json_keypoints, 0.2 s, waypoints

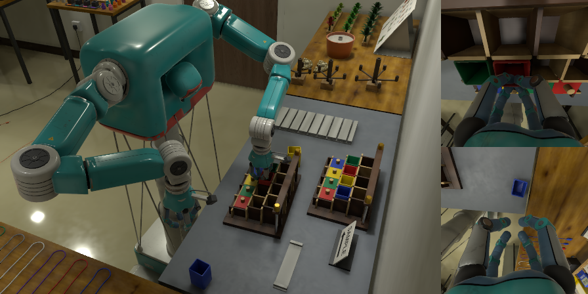R 324 -384 230, -1 -2 -100, -59 -81 2, 22, tips 0 -18 123, 18 0 123, 0 18 123, -18 0 123. L 380 7 81, -2 3 -100, 77 -64 -4, 1, tips 0 7 122, 7 0 122, 0 -8 122, -7 0 122. Base. Camera 784 -948 1045, -39 67 -62, 88 47 -5
{"right": {"points": [325.5, -382.0, 350.1, 336.8, -367.2, 229.7, 312.0, -401.3, 230.5], "thumb": [0.0, -17.8, 122.8], "index": [18.0, 0.0, 122.9], "middle": [0.0, 17.8, 122.7], "ring": [-18.1, 0.0, 122.7]}, "left": {"points": [382.4, 2.9, 200.7, 387.7, -0.2, 80.4, 371.4, 13.5, 81.2], "thumb": [0.0, 6.6, 121.6], "index": [6.9, 0.0, 122.3], "middle": [0.0, -8.1, 121.7], "ring": [-7.3, 0.0, 122.0]}, "base": [0.0, 0.0, 0.000]}

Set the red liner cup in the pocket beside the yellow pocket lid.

{"right": {"points": [325.5, -382.0, 350.1, 336.8, -367.3, 229.7, 312.0, -401.2, 230.6], "thumb": [0.0, -17.9, 122.8], "index": [17.7, 0.0, 122.6], "middle": [0.0, 17.7, 122.4], "ring": [-18.2, 0.0, 122.6]}, "left": {"points": [382.3, 3.0, 200.4, 387.2, 0.3, 80.1, 371.9, 13.1, 80.9], "thumb": [0.0, 7.6, 121.6], "index": [7.9, 0.0, 122.3], "middle": [0.0, -9.1, 121.7], "ring": [-8.3, 0.0, 122.0]}, "base": [-0.1, 0.0, 0.000]}
